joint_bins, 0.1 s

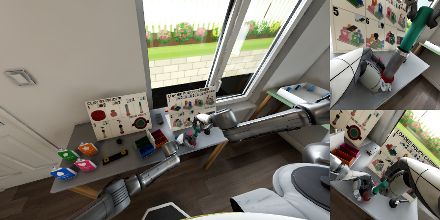R joints 59 86 -102 134 9 -44 92, 495 -312 180, 0 0 -100, 98 20 0, 16, tips 16 35 134, 25 67 135, 7 68 136, -11 45 63. L joints 28 -5 -66 63 3 -16 89, 501 -312 16, -21 -80 -57, -97 25 0, 26, tips 13 -19 134, 17 -75 135, 7 -48 68, -11 -47 60. Torso joints 841. Camera 135 -22 744, 71 -16 -69, -22 -98 0

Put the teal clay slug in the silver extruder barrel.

127 127 128 127 127 128 128 2 128 128 128 128 128 128 128 128 128 128 128 128 128 128 128 128 128 128 128 28 128 128 128 128 128 128 128 128 128 128 128 128 128
